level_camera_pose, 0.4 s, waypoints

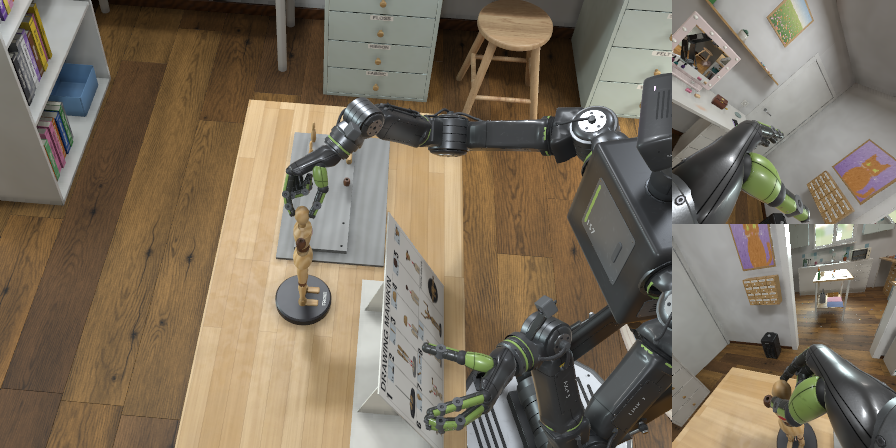R -34 1266 1012, -8 71 -70, -100 -2 9, 13, tips 16 27 124, 15 66 125, 7 45 63, -10 43 56, -22 42 51. L 175 1114 565, -100 -2 2, 2 9 100, 96, tips 15 12 123, 21 -106 124, 4 -106 125, -13 -107 122, -28 -104 102. Base. Camera 1599, 2 79 61, 100 -3 0
R492816503492571430400498509013t500500500i500500500m500500500r500500500l500500500 L544778391400498502502509600096t500500500i500500500m500500500r500500500l500500500 B500500500

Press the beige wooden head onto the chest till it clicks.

R492816503493571430400499509001t500521494i504478493m500501498r500501498l501499500
